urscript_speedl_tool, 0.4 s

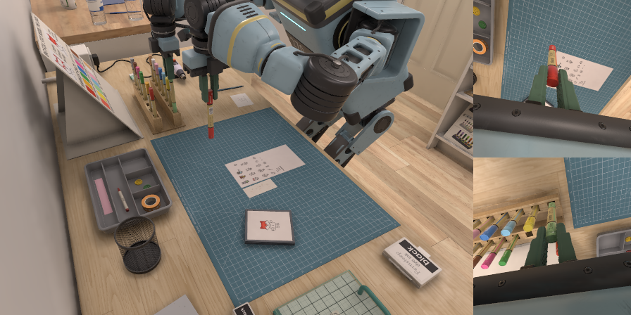R -202 461 933, 0 100 -1, 45 0 -89, 15. L -65 424 738, 0 100 0, 85 0 53, 15. Base. Camera 652, 1 65 76, 100 -1 0

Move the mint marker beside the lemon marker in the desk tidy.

speedl(in_tool([0.000, 0.000, 0.101, 0.00, 0.00, 0.00]), a=5) # right
rq_move(255) # right
speedl(in_tool([0.000, 0.000, 0.000, 0.00, 0.00, 0.00]), a=5) # left
rq_move(254) # left
set_base([0.000, 0.000, 0.000])
